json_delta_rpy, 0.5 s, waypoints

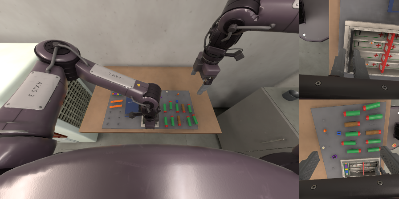R 444 -224 268, 0 0 -100, -100 0 0, 110. L 317 -4 42, 0 0 -100, 100 -1 0, 13. Base. Head 0 58. Camera 125 -2 625, 53 0 -85, 0 -100 0

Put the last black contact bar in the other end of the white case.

{"right": {"position": {"x": 0.2, "y": -0.1, "z": -0.1}, "rotation": {"roll": -0.1, "pitch": 0.0, "yaw": 0.0}}, "left": {"position": {"x": 0.6, "y": 0.3, "z": 8.5}, "grip": 0.09}, "base": {"forward": 0.0, "left": 0.1, "turn_left": 0.0}}
